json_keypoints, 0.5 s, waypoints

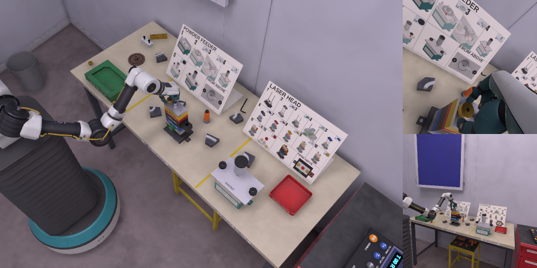R 596 -378 227, 0 0 -100, 99 -13 0, 17, tips 17 24 124, 15 67 126, 6 45 70, -10 42 62, -21 40 56. Base. Camera -19 -1217 1503, 38 39 -84, 72 -70 0
{"arm": {"points": [595.9, -377.9, 347.2, 578.1, -375.1, 227.1, 614.4, -380.0, 227.2], "thumb": [16.7, 24.2, 124.1], "index": [15.5, 67.0, 125.8], "middle": [6.2, 44.6, 70.2], "ring": [-9.9, 42.2, 62.1], "little": [-21.1, 40.5, 56.5]}, "base": [0.0, 0.0, 0.000]}

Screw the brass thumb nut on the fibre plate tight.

{"arm": {"points": [596.0, -378.1, 347.1, 586.4, -376.5, 227.1, 606.2, -379.1, 227.1], "thumb": [6.0, 38.8, 123.4], "index": [27.6, 52.2, 123.9], "middle": [6.1, 44.5, 70.2], "little": [-20.8, 40.5, 56.6]}, "base": [-0.1, 0.1, 0.000]}
